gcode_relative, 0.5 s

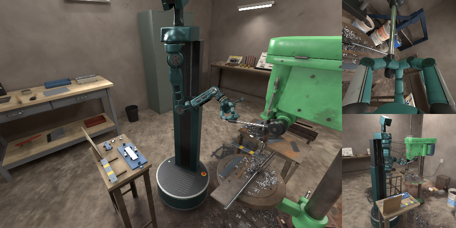R 150 386 1049, 88 42 -21, 47 -74 49, 0, tips 0 -8 136, 6 3 137, -7 4 136. Base. Camera 981 446 1503, -77 -43 -47, -47 88 -4

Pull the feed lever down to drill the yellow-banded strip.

G91 G1 X8.6 Y18.2 Z-61.4 A0.0 B0.0 C0.0 S14.8
M100 (thumb) 0.0 15.0 -14.1
M100 (index) -18.5 -11.0 -23.0
M100 (middle) 19.6 -11.3 -23.0
